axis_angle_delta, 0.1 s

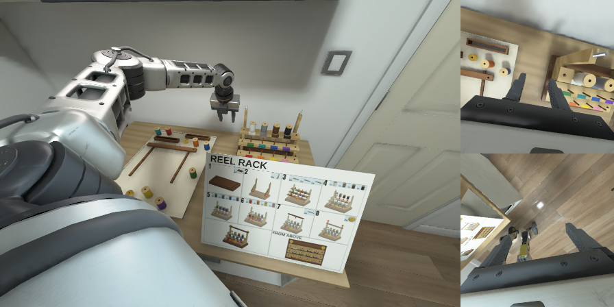R 386 -314 264, 0 0 -100, 0 -100 0, 110. L 564 458 194, 28 16 -95, 49 -87 0, 46. Base. Head 40 43. Camera 103 53 552, 56 47 -68, 64 -77 0

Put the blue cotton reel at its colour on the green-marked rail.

right position: 0.0 0.0 0.0
left position: -3.1 3.9 -1.2; rotation: -0.50 0.81 0.31 1.6
